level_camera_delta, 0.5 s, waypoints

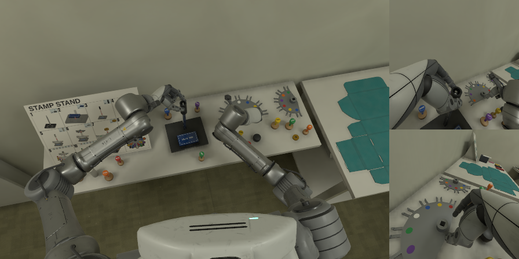R 236 1100 610, -6 94 33, 98 -1 20, 26, tips 14 21 134, 16 80 135, 7 47 80, -11 44 72. L -47 916 562, 71 70 -7, -10 1 -99, 12, tips 15 -31 134, 17 -70 135, 7 -48 70, -11 -46 62. Base. Camera 1144, 0 90 44, 100 0 0

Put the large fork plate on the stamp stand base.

R500500500500500500499t500500500i500500500m500500500r500500499 L500606501500500500488t501488497i501511497m500500498r500499498 B500500500
